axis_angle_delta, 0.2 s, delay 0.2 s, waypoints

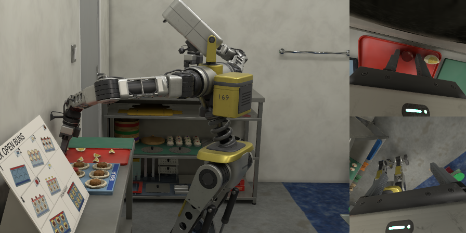R 275 -279 1135, 0 0 -100, -1 -100 0, 110. L 497 404 880, 22 14 -96, 54 -84 0, 40. Camera -813 1714 1429, 50 -84 -21, -86 -52 3

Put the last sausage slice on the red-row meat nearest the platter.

right position: 0.0 0.0 -0.1; rotation: -0.54 0.05 0.84 0.1
left position: 0.0 0.0 0.0; gripper: 2.2
